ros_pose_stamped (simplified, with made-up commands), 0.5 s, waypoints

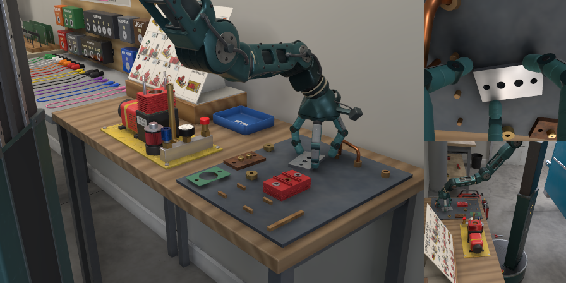R 461 361 21, 0 1 -100, -96 -27 0, 71, tips 0 -39 152, 39 23 153, -40 23 153. Base. Camera 253 -648 468, -3 93 -38, 100 2 -3
pose: {position: {x: 0.4614, y: 0.3609, z: 0.0207}, orientation: {x: -0.796, y: 0.605, z: 0.003, w: 0.001}}
gripper: {position: 0.0707}
thumb: {thumb_x: 0.0000, thumb_y: -0.0390, thumb_z: 0.1523}
index: {index_x: 0.0394, index_y: 0.0228, index_z: 0.1526}
middle: {middle_x: -0.0402, middle_y: 0.0232, middle_z: 0.1527}
base: {forward: 0.0000, left: 0.0000, turn_left: 0.000}

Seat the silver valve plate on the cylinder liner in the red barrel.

pose: {position: {x: 0.4621, y: 0.3541, z: 0.0209}, orientation: {x: -0.691, y: 0.722, z: 0.002, w: 0.002}}
gripper: {position: 0.0712}
thumb: {thumb_x: 0.0000, thumb_y: -0.0388, thumb_z: 0.1522}
index: {index_x: 0.0404, index_y: 0.0237, index_z: 0.1526}
middle: {middle_x: -0.0402, middle_y: 0.0232, middle_z: 0.1517}
